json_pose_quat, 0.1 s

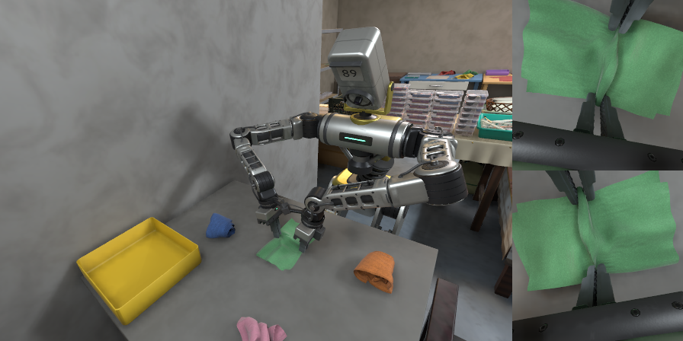R 416 -125 19, -1 21 -98, 100 8 0, 2. L 411 -16 17, 1 -21 -98, -100 -8 0, 10. Base. Camera 943 330 637, -63 -63 -45, -68 73 -8
{"right": {"position": [0.416, -0.125, 0.019], "rotation": [0.077, -0.676, -0.729, -0.073], "gripper": 0.002}, "left": {"position": [0.411, -0.016, 0.017], "rotation": [0.072, 0.730, -0.676, 0.076], "gripper": 0.010}, "base": [0.000, 0.000, 0.000]}

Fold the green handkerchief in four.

{"right": {"position": [0.416, -0.125, 0.018], "gripper": 0.004}, "left": {"position": [0.410, -0.017, 0.016], "gripper": 0.005}}
